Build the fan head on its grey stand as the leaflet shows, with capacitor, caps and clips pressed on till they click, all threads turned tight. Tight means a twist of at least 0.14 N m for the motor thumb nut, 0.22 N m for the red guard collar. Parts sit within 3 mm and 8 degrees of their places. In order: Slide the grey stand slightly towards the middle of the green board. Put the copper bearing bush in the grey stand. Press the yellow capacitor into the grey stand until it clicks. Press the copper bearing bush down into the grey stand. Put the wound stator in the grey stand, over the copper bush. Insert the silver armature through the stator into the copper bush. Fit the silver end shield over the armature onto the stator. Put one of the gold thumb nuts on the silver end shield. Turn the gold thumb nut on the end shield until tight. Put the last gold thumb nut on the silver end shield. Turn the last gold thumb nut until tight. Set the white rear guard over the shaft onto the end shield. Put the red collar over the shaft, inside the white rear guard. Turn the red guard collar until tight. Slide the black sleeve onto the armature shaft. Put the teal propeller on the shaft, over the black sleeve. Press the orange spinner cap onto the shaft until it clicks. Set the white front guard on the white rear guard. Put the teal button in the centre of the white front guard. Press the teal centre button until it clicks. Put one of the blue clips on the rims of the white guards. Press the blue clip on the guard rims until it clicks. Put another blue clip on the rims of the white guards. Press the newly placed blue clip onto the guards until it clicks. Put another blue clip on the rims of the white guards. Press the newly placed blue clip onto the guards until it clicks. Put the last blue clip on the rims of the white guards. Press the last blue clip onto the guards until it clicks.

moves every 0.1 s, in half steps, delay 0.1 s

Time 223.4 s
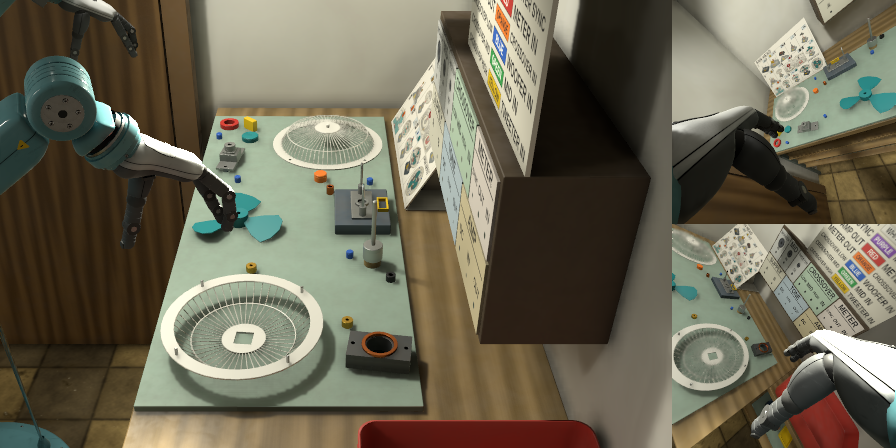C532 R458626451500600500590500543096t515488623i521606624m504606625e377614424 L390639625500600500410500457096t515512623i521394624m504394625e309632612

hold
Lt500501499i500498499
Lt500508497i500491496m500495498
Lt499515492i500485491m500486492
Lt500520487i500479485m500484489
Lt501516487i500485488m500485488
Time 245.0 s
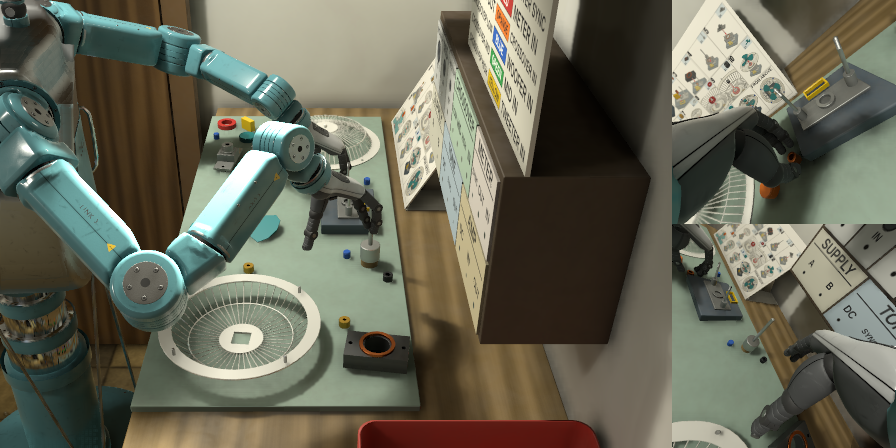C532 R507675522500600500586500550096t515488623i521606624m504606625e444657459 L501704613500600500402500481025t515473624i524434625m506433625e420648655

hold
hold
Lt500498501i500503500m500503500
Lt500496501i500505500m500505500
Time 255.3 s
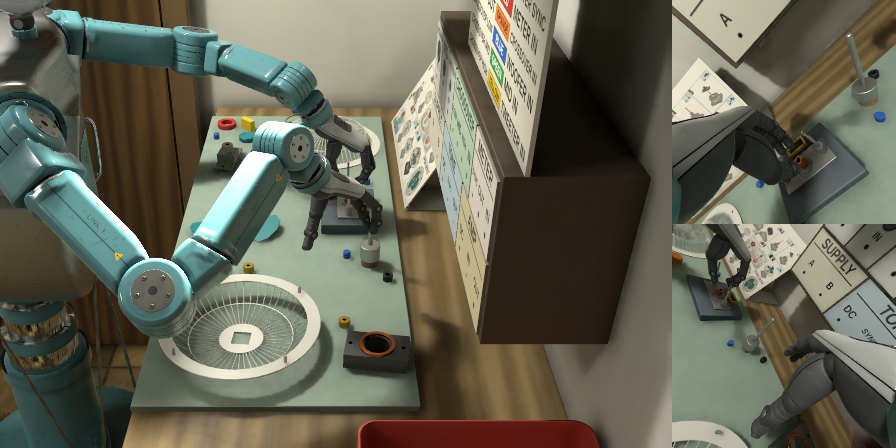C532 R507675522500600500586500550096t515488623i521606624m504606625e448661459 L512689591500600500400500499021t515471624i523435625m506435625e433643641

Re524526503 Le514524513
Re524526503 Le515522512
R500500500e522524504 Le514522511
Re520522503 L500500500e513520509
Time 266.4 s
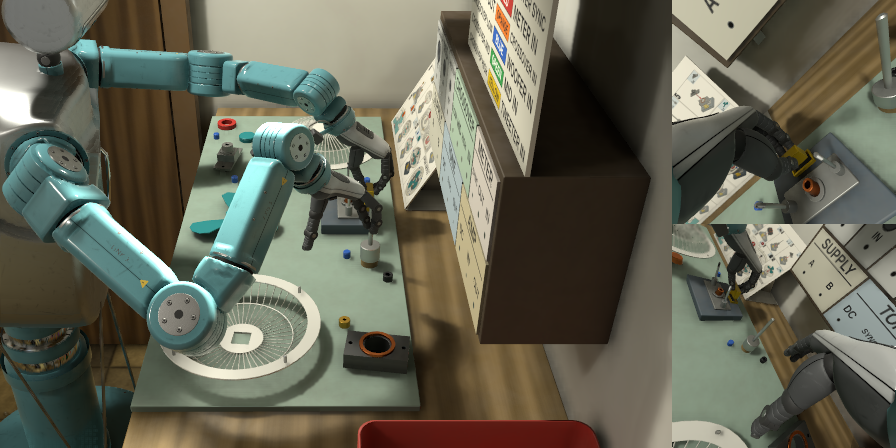C532 R507675522500600500586500550096t515488623i521606624m504606625e455670460 L523694591500600500400500502008t515464624i523440625m506441625e440652636

L501512502
L500512500
L500512500
L500510500
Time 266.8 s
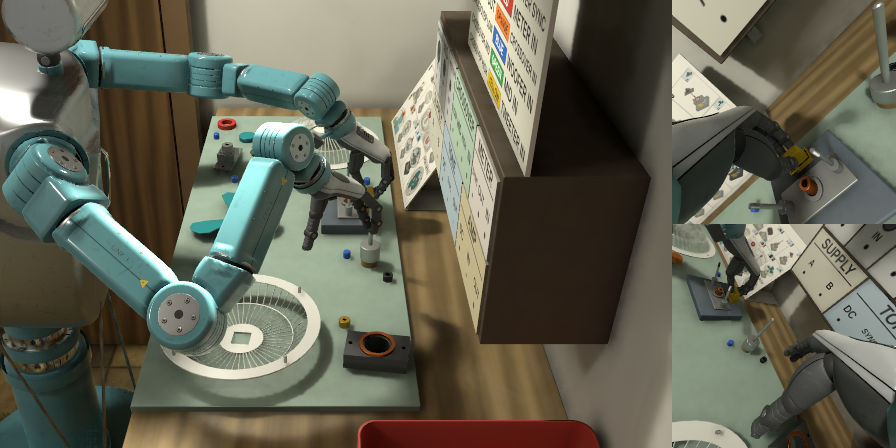C532 R507675522500600500586500550096t515488623i521606624m504606625e455670460 L523696591501600500400500502008t515464624i523440625m506441625e440654636

hold
hold
L501512502t505464481i497519492m500518491
L501518502t506457474i496523490m499522488
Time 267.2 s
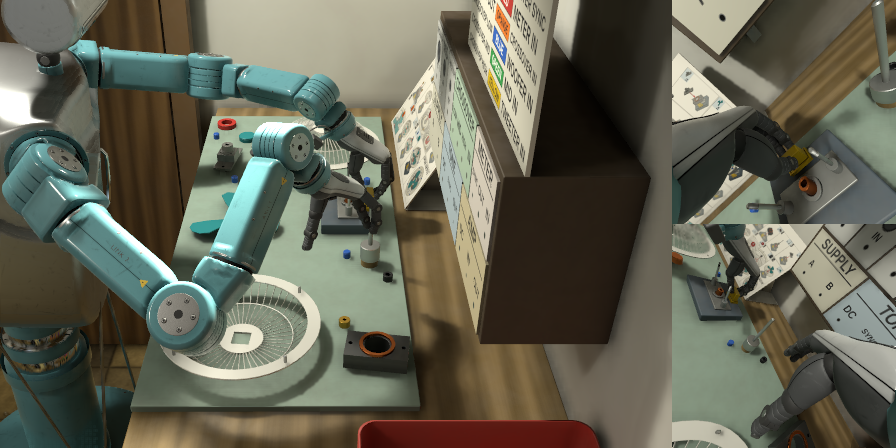C532 R507675522500600500586500550096t515488623i521606624m504606625e455670460 L523696592501600500400501502008t516464624i523441625m508441625e440654636

L500520500t506456473i496523489
L499524498
L500530500
L501532502
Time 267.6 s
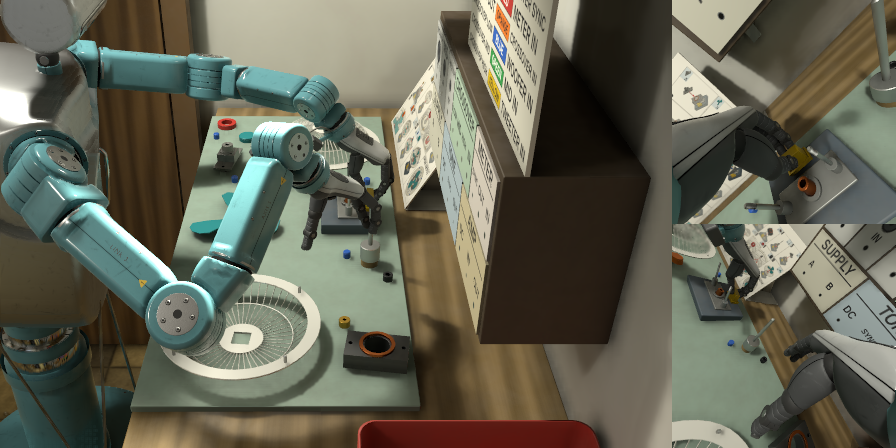C532 R507675522500600500586500550096t515488623i521606624m504606625e455670460 L523697591501600500400501502007t516463624i524441625m507441625e440655636

L499530503
L499530503
hold
hold
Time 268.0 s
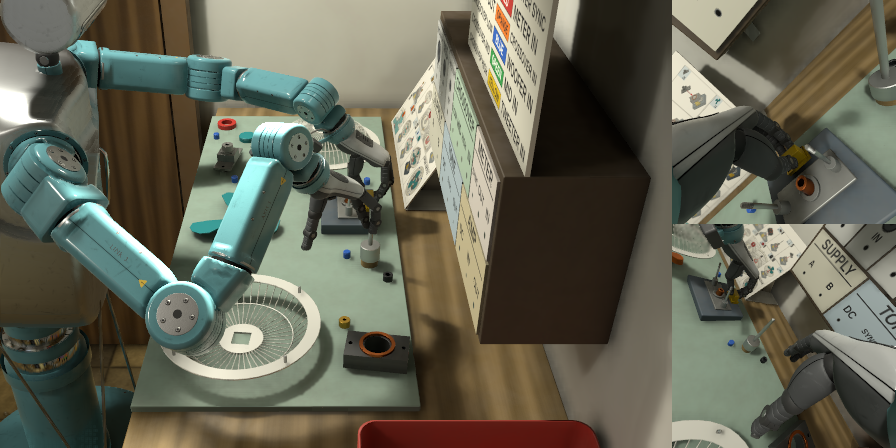C532 R507675522500600500586500550096t515488623i521606624m504606625e455670460 L523698591501600500400501502007t515463624i524441625m507441625e440655636

L501512502
L501502502t504465482i497518492m498517491
L500500500t501487496i499506498m499506498
Lt500501500i499500500m501500500
Li499499500m501499500
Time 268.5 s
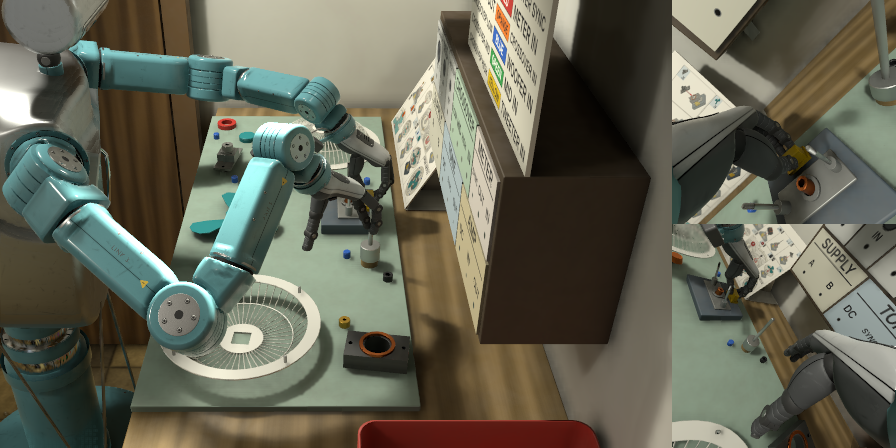C532 R507675522500600500586500550096t515488623i521606624m504606625e455670460 L523697591500600500400500502009t515464624i524440625m506441625e440655636

Lt500501499i500498499m501499499
Lt500501499m500498499
Lt500506500i500495500m500495500
Lt500508500i500493500m499493500
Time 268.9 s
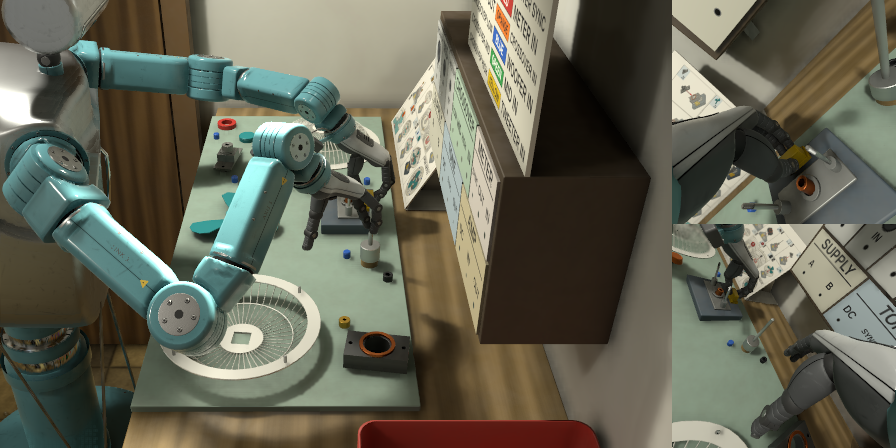C532 R507675522500600500586500550096t515488623i521606624m504606625e455670460 L523697591500600500400500502014t515467624i524438625m507438625e440655636

Lt500506501i500496501m499496501
Lt500502500i500500501
Lm500501500
L501494502t500499500i500501500
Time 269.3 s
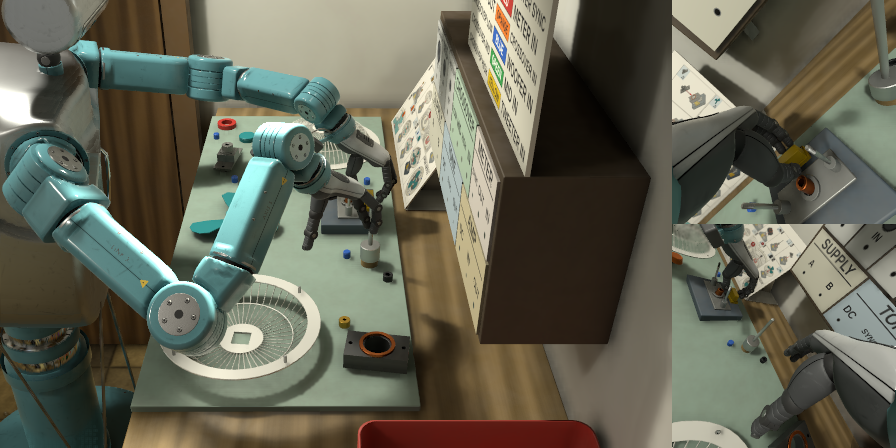C532 R507675522500600500586500550096t515488623i521606624m504606625e455670460 L523697591500600500400500502025t515473624i524433626m506433626e440655636

L500484500
L497468499
L490458498
L473474500501500502500
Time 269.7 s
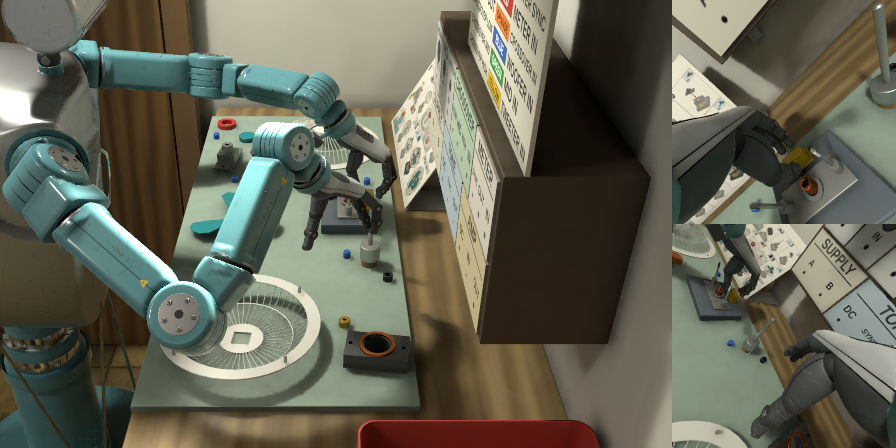C532 R507675522500600500586500550096t515488623i521606624m504606625e455670460 L522693591500600500400500502024t515473624i524434626m506434625e440652637

L458500501
L462512501499500503500
L478508500
L490502498
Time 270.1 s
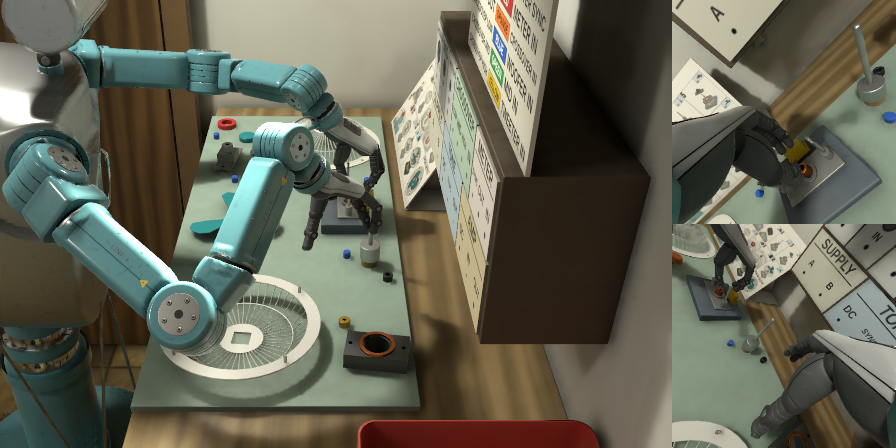C532 R507675522500600500586500550096t515488623i521606624m504606625e455670460 L515692591499600500400499502024t515472624i524434626m506434625e438654642

L496502500
hold
Lt500498500i500504500m500502500
Lt500496500i500506500m500505500
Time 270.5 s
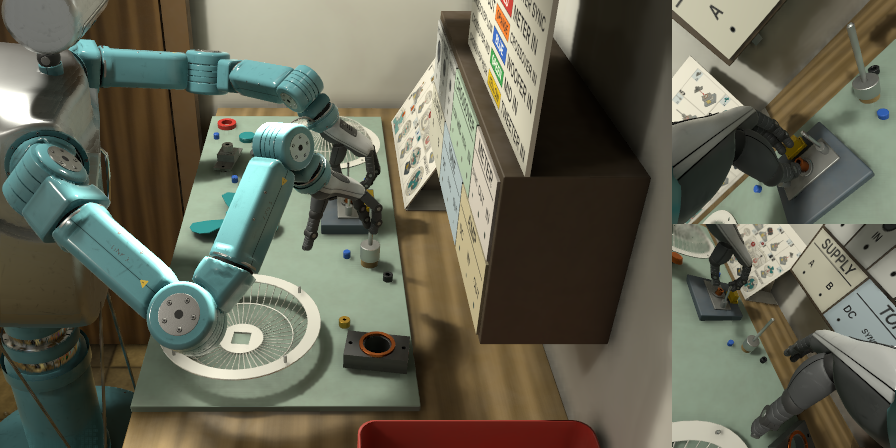C532 R507675522500600500586500550096t515488623i521606624m504606625e455670460 L514692592499600500400499502023t515472624i524434626m506434625e438654643

Li500506500
Lt500496500i500506500m500505500
Lt500497500i500506500m500505500
Lt500496500i500506499m500505500
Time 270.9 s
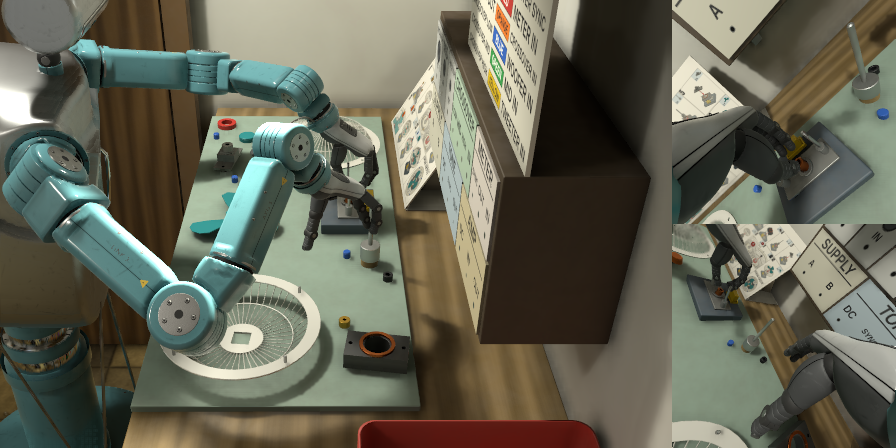C532 R507675522500600500586500550096t515488623i521606624m504606625e455670460 L514692591499600500400499502012t516468624i524442626m506440625e438654643

Lt500496500i500507499m500505500
Lt499496500i500505500m500505500
Lt499496500m500505500
Lt500496500m500504500
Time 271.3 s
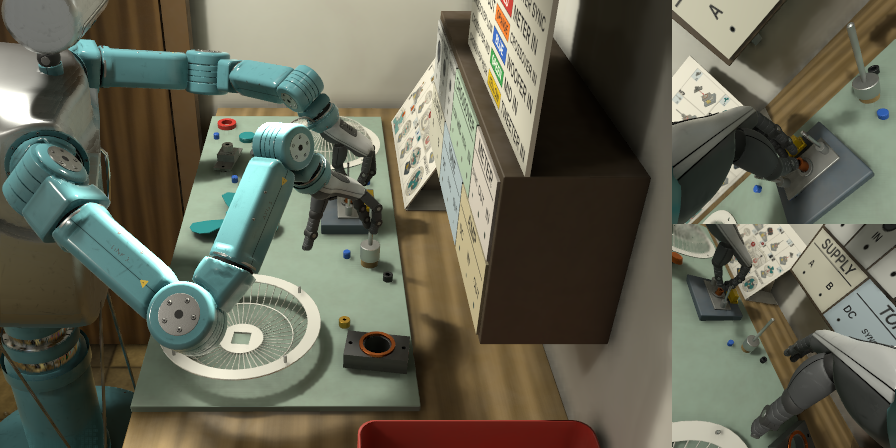C532 R507675522500600500586500550096t515488623i521606624m504606625e455670460 L514692591499600500400499502001t515463624i524449626m506446625e438654643

Lt500496500
Lt500496500
Lt500495499i499503499m500503499
Lt502481492i497510496m499510495
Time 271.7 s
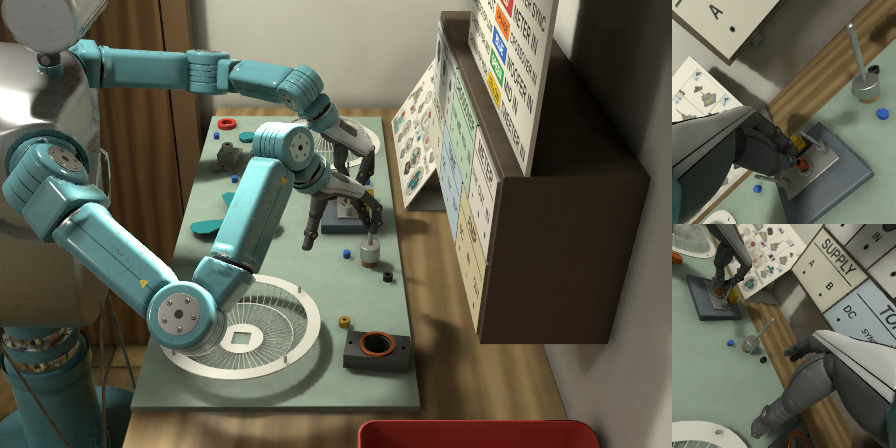C532 R507675522500600500586500550096t515488623i521606624m504606625e455670460 L514692591499600500400499502000t515459625i524449626m506449626e438654643

Lt503476488i496512494m498512493
Lt502484493i497508496m499508495
Lt501493497i499503498m498503498
Lt501498499i500502500m498501500
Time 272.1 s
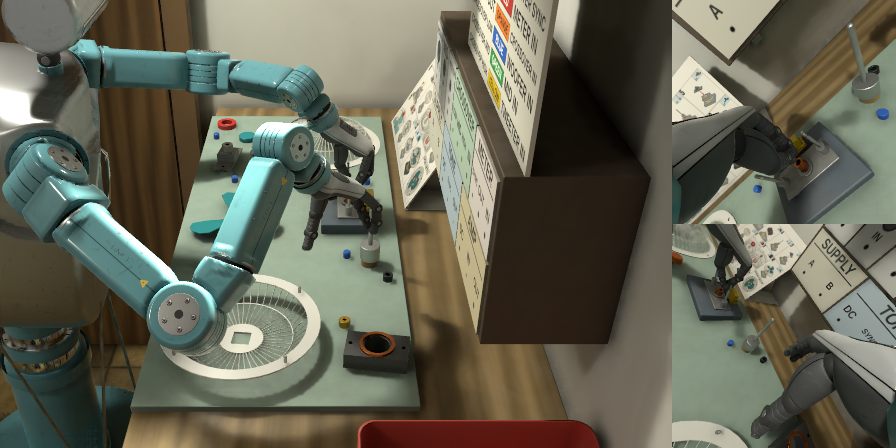C532 R507675522500600500586500550096t515488623i521606624m504606625e455670460 L514692591499600500400499502000t515457623i523450625m507451624e438654643

Lt501500499i501499500m499498500
Lt500505500i501495500m500493501
Lt500508501i501492500m500491501
Li500491500
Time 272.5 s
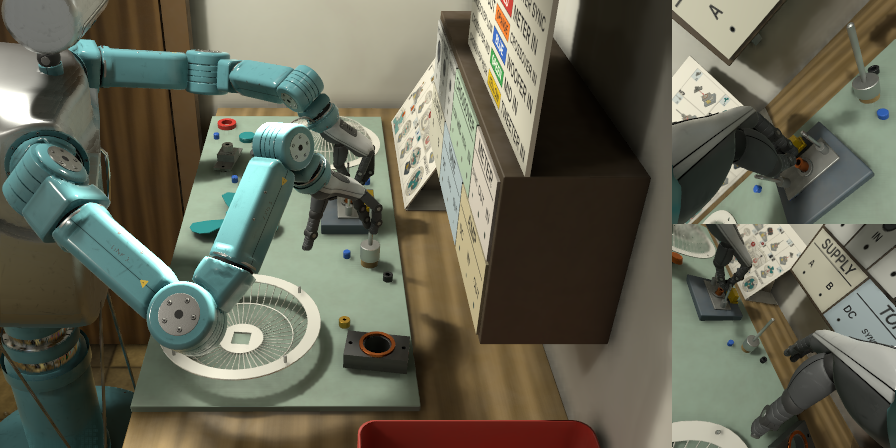C532 R507675522500600500586500550096t515488623i521606624m504606625e455670460 L514692591499600500400499502000t515460623i524448626m506446625e438654643

Li500495500
hold
L502506499e502496499
L504512498t500499500i499500500m501500499
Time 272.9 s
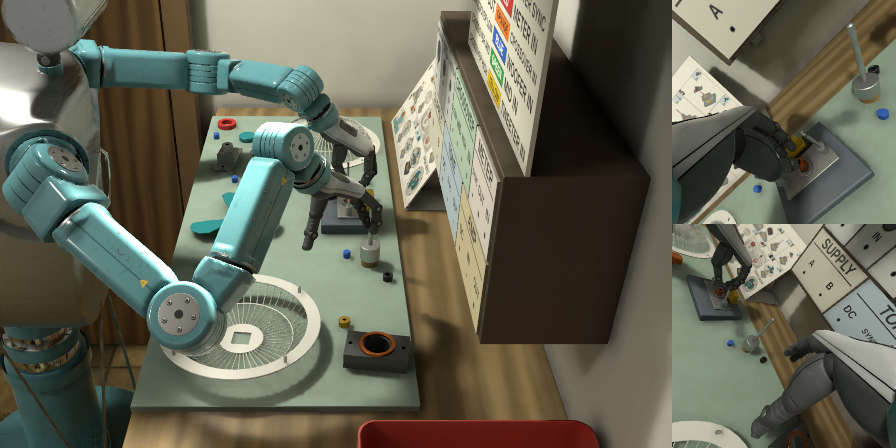C532 R507675522500600500586500550096t515488623i521606624m504606625e455670460 L514692591499600500400499502009t515465624i524441626m506441626e438654643

L502514499
L500512500
L500510500
L500510500
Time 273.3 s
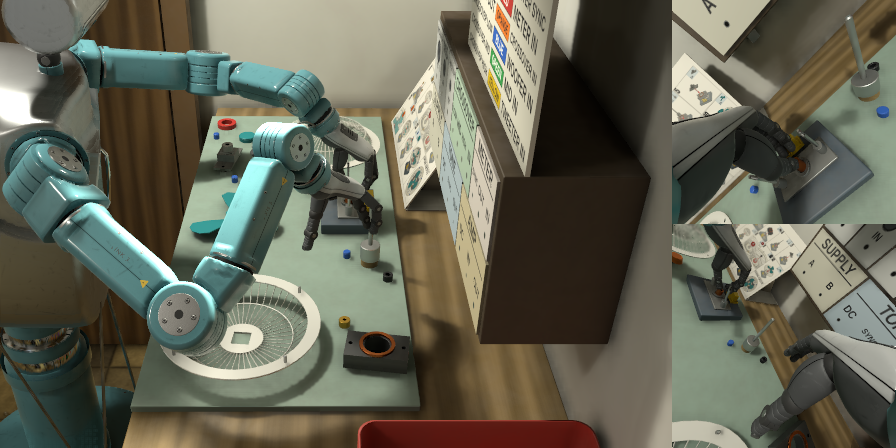C532 R507675522500600500586500550096t515488623i521606624m504606625e455670460 L515694591499600500400499502009t515465624i524441626m507441625e438655642

L500514500
L501514502t500499500
hold
L503514501
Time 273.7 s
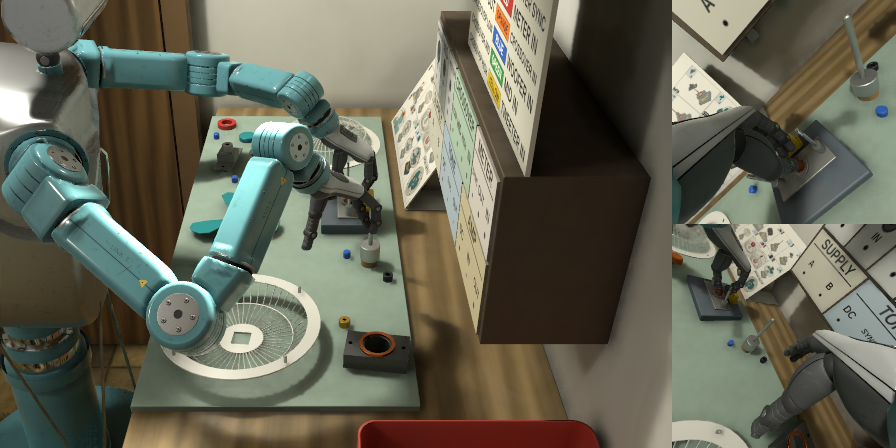C532 R507675522500600500586500550096t515488623i521606624m504606625e455670460 L515695591499600500400499502009t515466624i523441626m507441625e438655642

hold
hold
Lt500497500
Lt500496500
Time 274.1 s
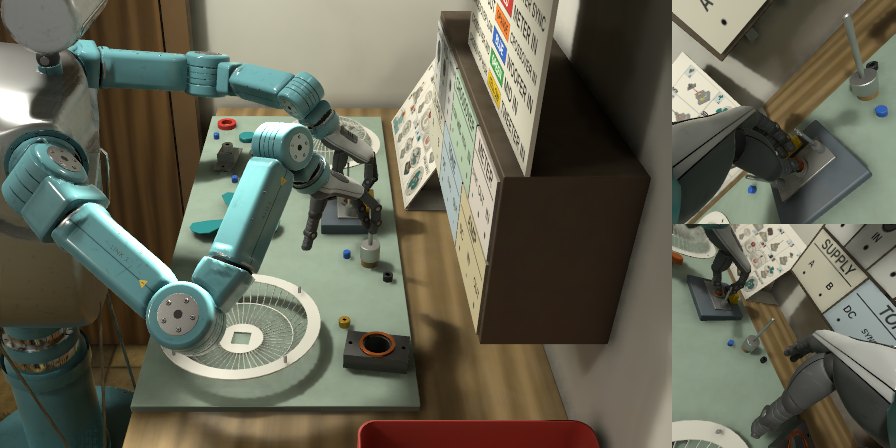C532 R507675522500600500586500550096t515488623i521606624m504606625e455670460 L515695591499600500400499502010t515467625i523441626m507441625e438655642

L502510504
L502506504t501496499
L502500504t501496499
L502494504
L503486501t500495499
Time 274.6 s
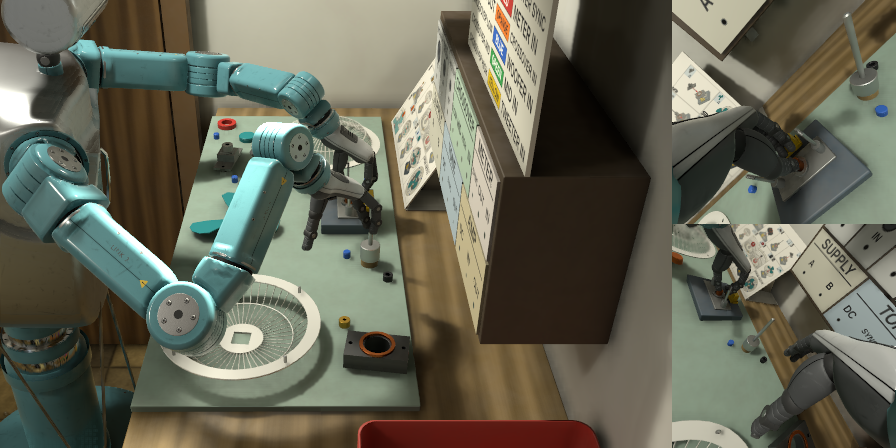C532 R507675522500600500586500550096t515488623i521606624m504606625e455670460 L515695591498600500400498502010t515466625i523441626m507441625e438655642

L502472499t500495498
L500466500t500500499
L500470500t500502500
L500480500t500503501
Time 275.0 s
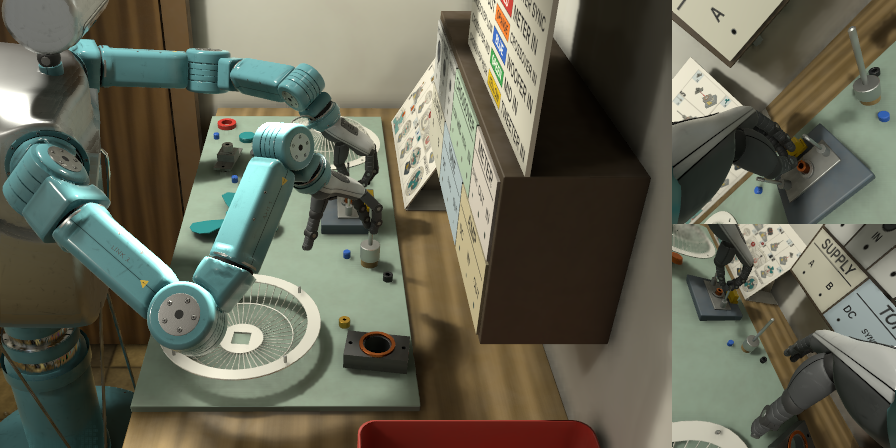C532 R507675522500600500586500550096t515488623i521606624m504606625e455670460 L515689591499600500400499502006t515462624i523441626m507441625e439652642

hold
L500498500
hold
hold
hold
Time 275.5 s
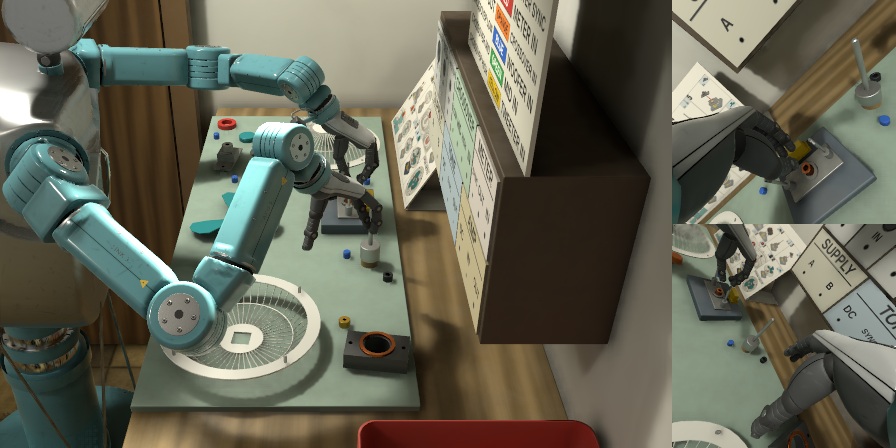C532 R507675522500600500586500550096t515488623i523605624m505606625e455670460 L515687591499600500400499502008t515465624i523441626m507441625e439651642

Ri501500500
Ri502500500m501500500
Rm502500500
Ri502500500m502500500
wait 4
R502502495500496500500t500505501i500492501m500494500 L500490500
R505504488500492500500t500510501i500486501m500489500 L499478503
R509508478500484500500t500512501i500487500m500488500 L493460508
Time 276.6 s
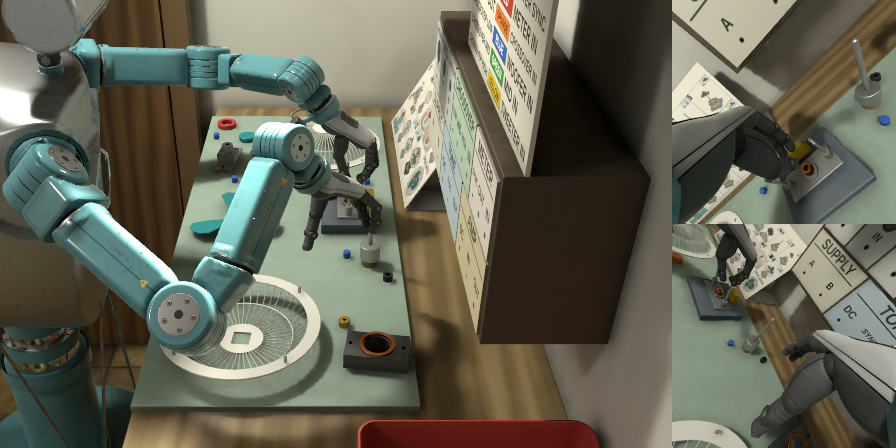C532 R508675521500600500585500552095t515491624i524600625m506603625e455670459 L515686591499600500400499502008t515465625i523441626m507441625e439650642

R511512470500476500500t500511500i500496500m500489500 L483446520
R515516459498470501500t500505500i500497500m500495500 L465448542e482474549
R518518452498466501500t500501500m500499500 L449458564e469482572
R520520452500464500500t500508500i500494500m500497500 L441470575500498500500e460492581
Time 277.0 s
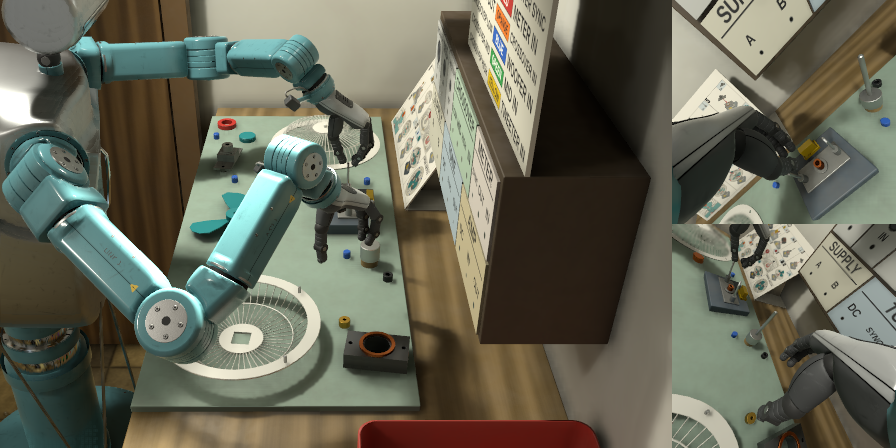C532 R510678513500600500574501567073t515503624i524590625m506591625e451669454 L510676598499600500400499502008t515465624i523441626m507441625e435646652

R520520452500464500500t500502500i500499500m500498500 L438476576
R521520449500464500500t500507500i500497500m500496500 L436478577
R519518450500464500500t500497500i500502500m501500500 L437476579
R519518450499464498500t500497500m500501500 L437478579501498502500
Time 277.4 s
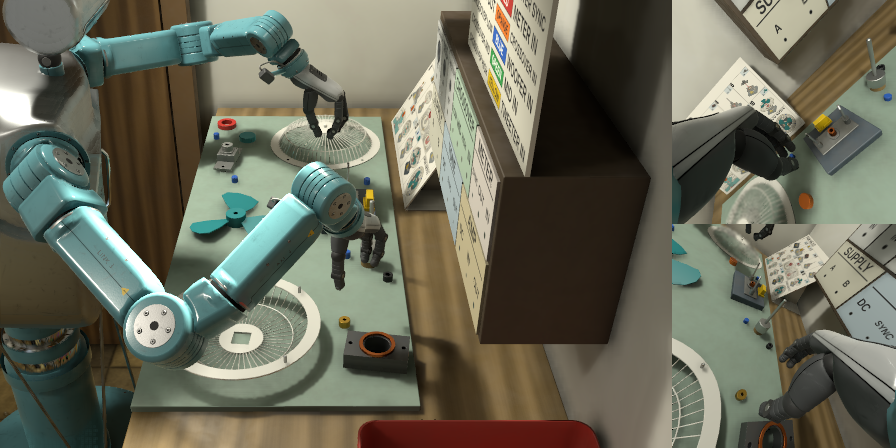C532 R515682503499600500554500584064t515508625i524587625m506588625e450668452 L496670614500600500400500501008t515465625i523441626m507441625e424646668

R521520449499464498500 L437478579
R522520451498464501500 L438478576
R518518452498464501500 L440478576500498500500e427488555
R517518458499468498500 L447480567
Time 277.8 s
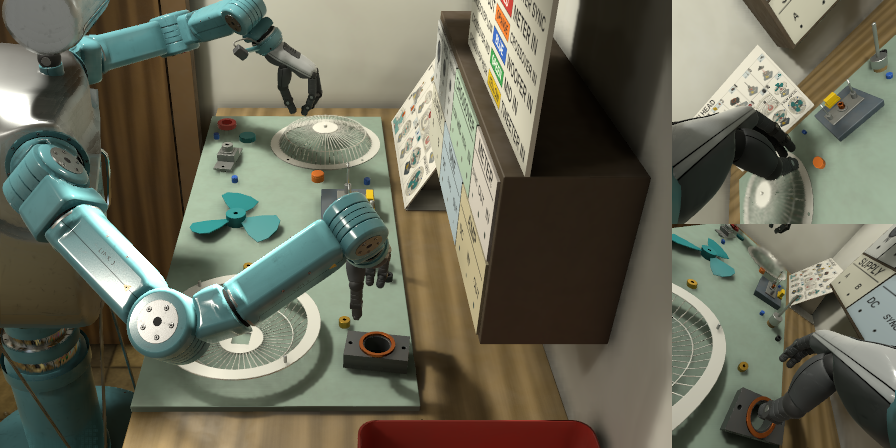C532 R519686492500600500530500595069t515504625i524589625m506589625e453666455 L483666631500600500400500500008t515465625i523441626m507441625e410645681

R513516464499474498500 L455482557
R509520478498484501500 L468488539
R506520490498492501500 L482494522
R503514496 L491498509
